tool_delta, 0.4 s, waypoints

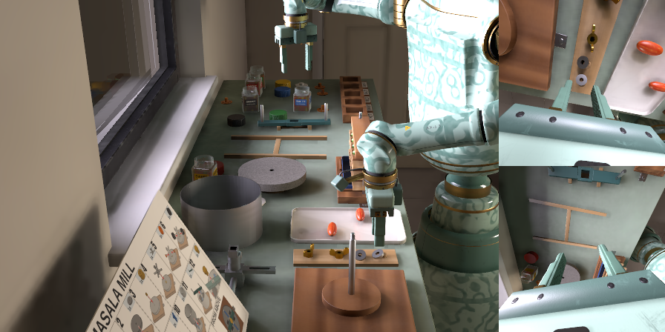R 116 524 1909, 0 100 -1, 96 0 29, 62. L 244 712 1249, 2 100 1, 7 -2 100, 36. Base. Camera 774, -2 40 92, 100 4 0

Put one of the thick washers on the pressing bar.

R500500500 L501500518497478468500 B500500500
